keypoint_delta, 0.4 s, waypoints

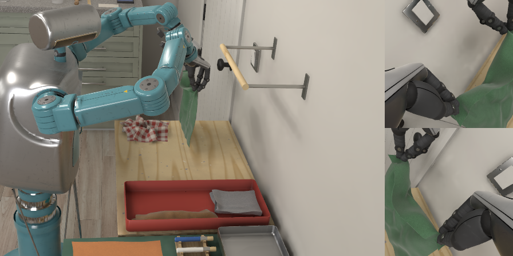R 73 750 1763, 0 100 1, 82 0 57, 0, tips 14 37 125, 19 49 125, 4 48 126. L 45 748 1942, 0 100 0, -99 0 17, 0, tips 13 -40 125, 19 -47 124, 5 -50 125. Base. Camera 1019, 3 46 89, 100 -8 0

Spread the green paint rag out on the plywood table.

R494461483501499497501499499t503523491i500484493m501493496 L493461488500500500500500500t504476490i500512494m500508496 B500500500
